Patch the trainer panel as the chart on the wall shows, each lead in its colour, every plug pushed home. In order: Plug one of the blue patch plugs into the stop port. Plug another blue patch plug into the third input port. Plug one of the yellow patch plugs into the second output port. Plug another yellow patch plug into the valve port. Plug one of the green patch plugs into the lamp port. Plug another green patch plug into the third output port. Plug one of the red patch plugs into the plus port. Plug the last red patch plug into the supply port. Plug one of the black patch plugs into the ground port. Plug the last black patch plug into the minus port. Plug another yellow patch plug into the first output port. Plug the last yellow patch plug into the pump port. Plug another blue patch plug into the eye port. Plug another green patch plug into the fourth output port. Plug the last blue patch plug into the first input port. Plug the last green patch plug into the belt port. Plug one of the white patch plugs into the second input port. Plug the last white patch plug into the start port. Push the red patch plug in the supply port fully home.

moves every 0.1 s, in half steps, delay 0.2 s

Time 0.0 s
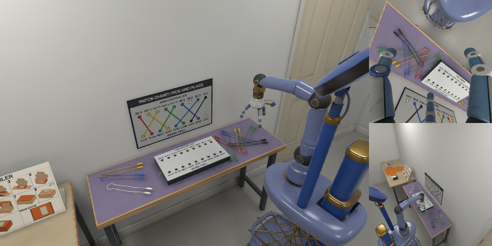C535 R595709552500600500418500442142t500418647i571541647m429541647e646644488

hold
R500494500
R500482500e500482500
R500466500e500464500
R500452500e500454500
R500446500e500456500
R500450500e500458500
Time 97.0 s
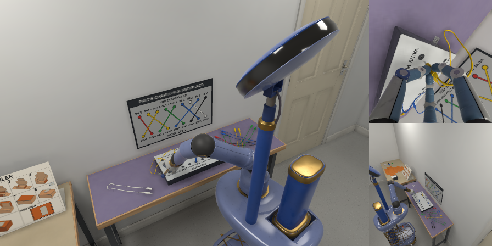C535 R460766514473578557467437570007t500492644i512504646m488504646e507657433

hold
Ri491499496
hold
R499498498
Rm509499496
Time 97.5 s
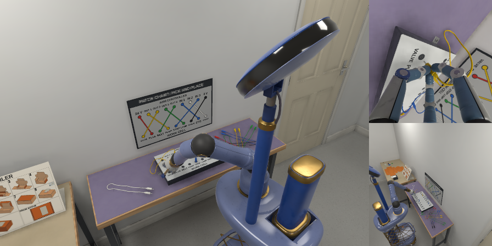C535 R460766514473578557466437570006t500492644i512504646m488504646e507657433

hold
hold
R499508498
R498516496
R498516496t500501500
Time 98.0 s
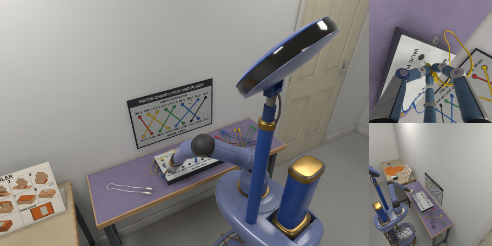C535 R459766514473578557466437570006t500492644i512504646m488505646e507657433

R499510498
R500506500
R500506500
R500506500
R500506500
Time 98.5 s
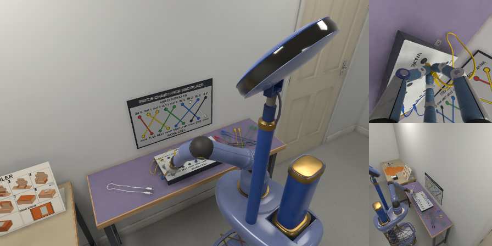C535 R459769513473578557466437570006t500492645i512504646m488505646e506659433

hold
Ri491500496
hold
hold
hold
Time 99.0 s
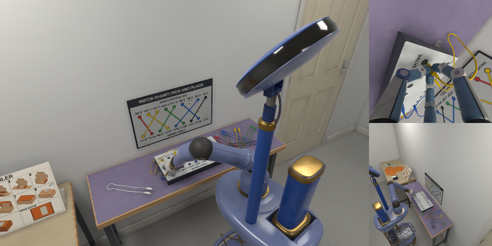C535 R459770513473578557466437570006t500492645i512505646m488505646e505660433

R500504500t500502498i488497494m512496494
R500506500t500503498i487497494
R501508502i486497494m513496494
R501510502
Ri486497493m513495493
R500504500t500501500m513496493
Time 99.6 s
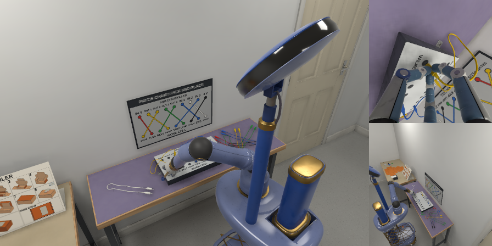C535 R459771513473578557466437570005t500493643i511505646m488505646e505661433

R500504500500500500500
Ri487497494
Ri490498496m510497496
Ri497499499m504499499
Rt500499500i501500500m499500500
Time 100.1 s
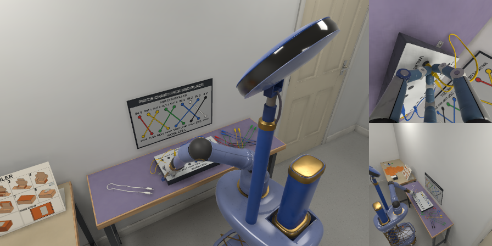C535 R459772513472577557467437570005t500494644i511505646m488505646e504662432

Rt500498500i501500500m499500500
Rt500497500i501501499m499501499
Rt500497500i502502499m498502499
Rt500493501i504503500m496503500
Rt500492502i504504501m495504501
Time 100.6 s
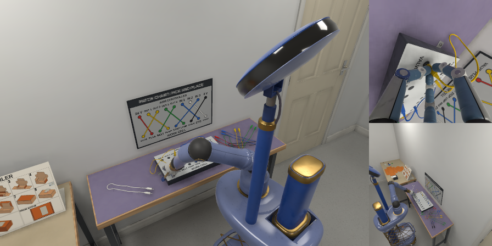C535 R459772513473577557466437570008t500492643i513505646m486506646e504662433

Rt500492502m497503501
Rt500495502m500502501
R500498500497500499500t500497501
R499494503479500490500t500498501
R497488508459500480500
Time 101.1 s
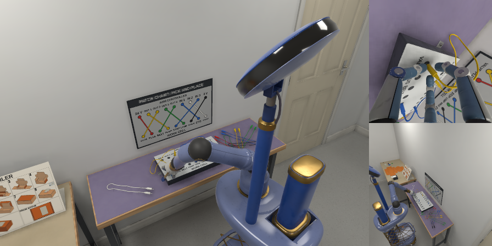C535 R459772514473578557466437570022t500482646i517509647m482510646e504662433

R492478515447500475500
R490474516442500473500
R491474513445500474500
R494480510452500479500
R496486506463500485500
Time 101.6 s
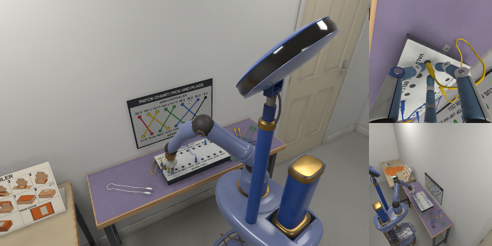C535 R458769514488595528459469586023t500481647i517510647m483510647e510650463

R497492504475500490500
R497496504487500496500
hold
hold
R502498499
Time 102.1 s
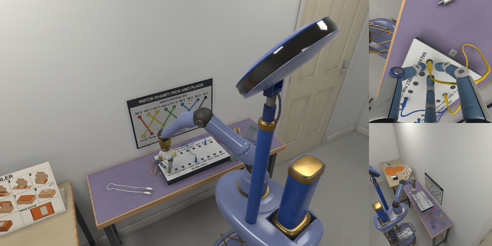C535 R457766515500600501457499590023t500481647i517510647m483510647e511654479

hold
hold
R500500500
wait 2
R502502504
R503506505
R503504505
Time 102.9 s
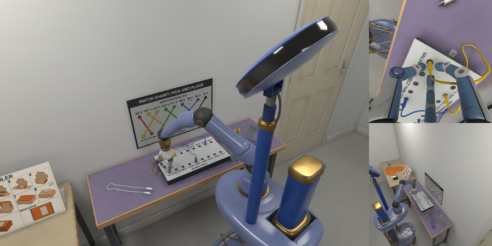C535 R457766515500600500457500590023t500481647i517510647m483510647e511654479

hold
hold
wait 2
Rt500505500i495497500m505497500
R500498500
Rt500505500m505497500
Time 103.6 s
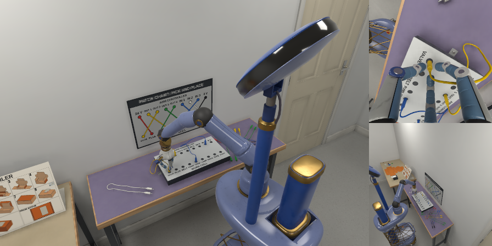C535 R458767516500600500457500590023t500481647i517510647m483510647e511654480

Rt500505500i495497500m505497500
Rt500505500i495497500m505497500
Rt500505500i495497500m505497500
R502502499t500501500i495497500m505497500
Ri499499499
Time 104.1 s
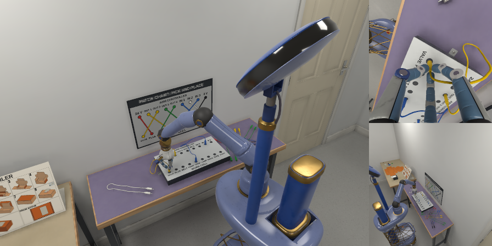C535 R458767516500600500457500590006t500489647i510506647m490506647e511654480

R502504499t500506497i492496495m507496495
R502508499t500512494i486492491m513492491
R502512499t500516492i481490488m517490487
R500514500i482489488m518490488
R500520500m517490488
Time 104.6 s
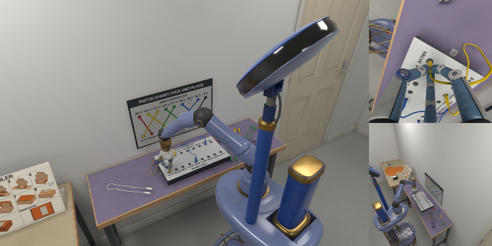C535 R458767516500600500457500590002t500490646i508505647m493504647e511654480

R502522499
R502518499
hold
hold
hold
hold
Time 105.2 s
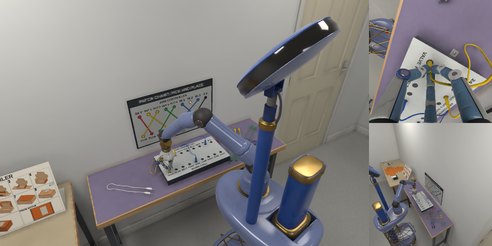C535 R458769516499600500457499590001t500490646i507505646m493504646e510655480

R500510500t500512493i485491490m514491490
R500504500t500503497i495497495m504497495
R500502500t500492499i507503499m493504499
R502500499t500489501i511506501m489506501
R502496499t500488501i512506501m488507501
R500490500t500493501i508504502m492504502
R500480500t500498500i503502500
R500468500t500501500m500500501
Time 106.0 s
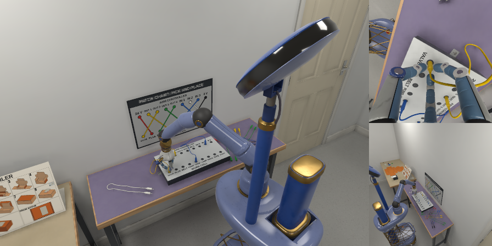C535 R458769516500600500457500590021t500480647i516509646m484509646e510655480

R500454500
R500442500m501500500
R500436500
R502434499
R500442500
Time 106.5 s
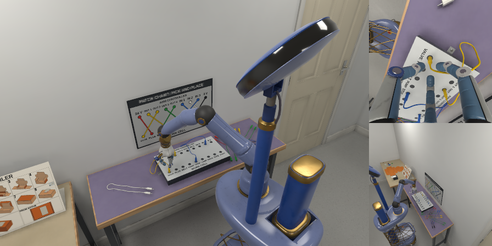C535 R458759516500600500457500590027t500479647i519511646m482511647e514650478

R500452500
R500474500
hold
R500500500
hold
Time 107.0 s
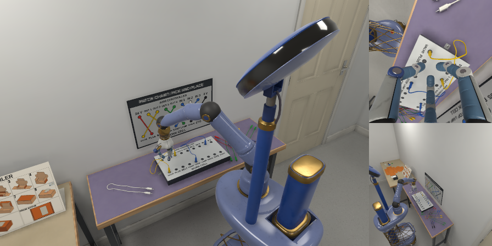C535 R458746516499600500457500590027t500479647i519511646m482511647e518645476

B499499500
B496495500
B489486500
B482477500
B476469500
